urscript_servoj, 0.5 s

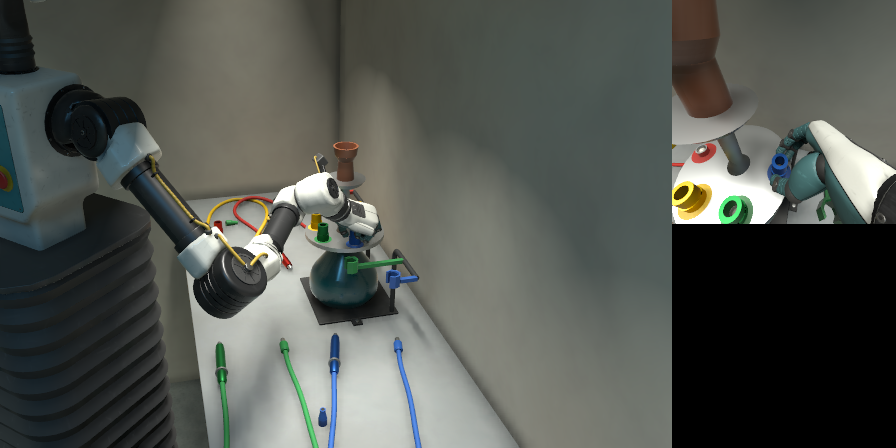R joints -8 47 113 20 -57 84, 472 -422 223, 41 35 -84, 64 -77 0, 27, tips 15 25 124, 24 67 125, 7 68 126, -10 42 59, -22 40 53. Torso joints 432. Base. Camera -749 -1050 922, 78 44 -44, 49 -87 1
servoj([-0.1443, 0.8211, 1.9641, 0.3443, -0.9966, 1.4715])
rq_move(183)
set_thumb([0.015, 0.025, 0.124])
set_index([0.024, 0.067, 0.125])
set_middle([0.007, 0.068, 0.126])
set_ring([-0.010, 0.042, 0.059])
set_little([-0.022, 0.040, 0.053])
set_torso([0.432])
set_base([0.000, 0.000, 0.0000])

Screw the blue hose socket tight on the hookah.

servoj([-0.0852, 1.0684, 1.7848, 1.2037, -0.7689, 0.6280])
set_thumb([0.015, 0.026, 0.124])
set_ring([-0.010, 0.041, 0.064])
set_little([-0.022, 0.040, 0.058])
